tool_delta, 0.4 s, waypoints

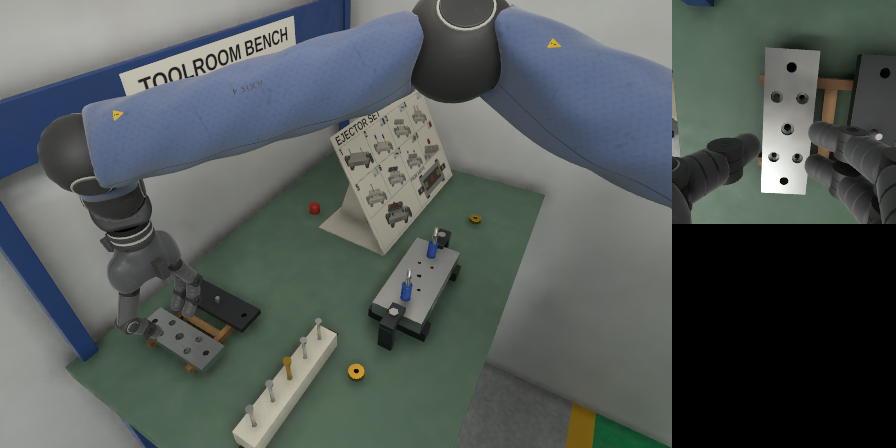R -301 563 444, 0 100 -1, 52 0 85, 38, tips 0 -31 177, 15 30 179, -15 29 178. Base. Camera 655, -1 63 78, 100 1 0

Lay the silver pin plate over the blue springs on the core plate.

R499503560500501499529t500486500i500515500m500516500 B500500500
